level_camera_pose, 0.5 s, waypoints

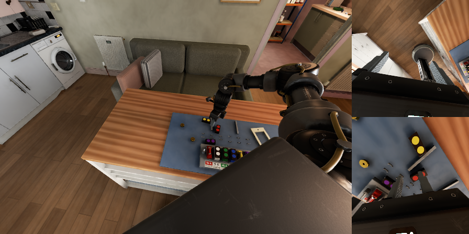R 243 647 504, 0 100 0, 64 1 77, 40. L -577 171 79, 0 100 0, 88 0 48, 110. Base. Head -29 50. Camera 739, 0 76 64, 100 0 0
R561662376500600500564501577040 L356543270500600500588500548110 B500500500 E500500

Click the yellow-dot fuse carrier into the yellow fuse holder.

R554667393500600500532500595040
